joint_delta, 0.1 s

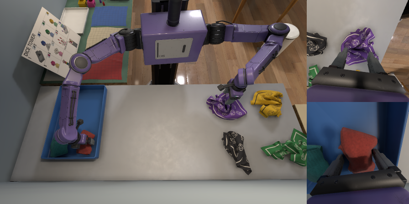R joints 111 54 35 57 -34 -79 17, 556 -548 808, 0 0 -100, 8 100 0, 90. L joints 129 76 58 128 66 109 -83, 391 286 932, 0 0 -100, -99 12 0, 61. Torso joints 676. Base. Camera 766 -151 1757, -42 2 -91, 8 100 -1

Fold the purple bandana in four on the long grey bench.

R547518513521488445535500 L501500500500500501499500
